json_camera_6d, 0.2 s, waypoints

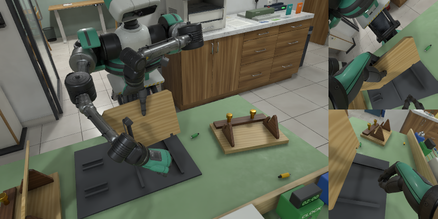R -19 199 780, -4 61 79, 99 -10 13, 0, tips 16 42 124, 24 50 125, 6 50 125, -10 41 61, -22 41 55. L -76 11 819, 18 94 28, 33 21 -92, 3, tips 16 -47 122, 21 -66 125, 4 -65 125, -13 -64 121, -27 -63 109. Base. Camera 665, -8 -83 -55
{"right": {"position": [-0.019, 0.199, 0.780], "rotation": [-0.160, -0.782, 0.602, 0.987, -0.105, 0.126], "gripper": 0.000, "thumb": [0.016, 0.042, 0.124], "index": [0.024, 0.050, 0.125], "middle": [0.006, 0.050, 0.125], "ring": [-0.010, 0.041, 0.061], "little": [-0.022, 0.041, 0.055]}, "left": {"position": [-0.076, 0.011, 0.819], "rotation": [0.928, -0.261, 0.267, 0.325, 0.211, -0.922], "gripper": 0.003, "thumb": [0.016, -0.047, 0.122], "index": [0.021, -0.066, 0.125], "middle": [0.004, -0.065, 0.125], "ring": [-0.013, -0.064, 0.121], "little": [-0.027, -0.063, 0.109]}, "base": [0.000, 0.000, 0.000]}

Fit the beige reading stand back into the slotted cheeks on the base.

{"right": {"position": [-0.028, 0.193, 0.771], "rotation": [-0.081, -0.754, 0.651, 0.995, -0.094, 0.015], "gripper": 0.011, "thumb": [0.016, 0.025, 0.125], "index": [0.025, 0.067, 0.128], "middle": [0.007, 0.068, 0.127], "ring": [-0.010, 0.041, 0.062], "little": [-0.022, 0.040, 0.056]}, "left": {"position": [-0.056, 0.002, 0.816], "rotation": [0.870, -0.326, 0.370, 0.439, 0.169, -0.883], "gripper": 0.000, "thumb": [0.018, -0.063, 0.115], "index": [0.021, -0.055, 0.122], "middle": [0.004, -0.060, 0.123], "ring": [-0.013, -0.064, 0.121], "little": [-0.027, -0.063, 0.109]}, "base": [0.000, 0.000, 0.000]}
